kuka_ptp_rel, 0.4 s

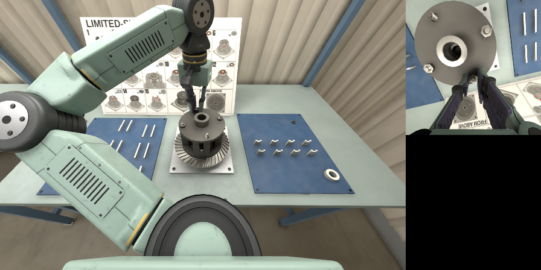R joints -64 109 62 111 61 107 139, 612 21 162, 0 0 -100, 28 96 0, 16. Torso joints 590. Base. Head 0 50. Camera 233 0 459, 64 0 -77, 0 -100 0

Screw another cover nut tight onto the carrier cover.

PTP_REL {A1 1.85, A2 -2.92, A3 -1.84, A4 0.10, A5 1.64, A6 3.18, A7 16.25}
GRIP(26.6)
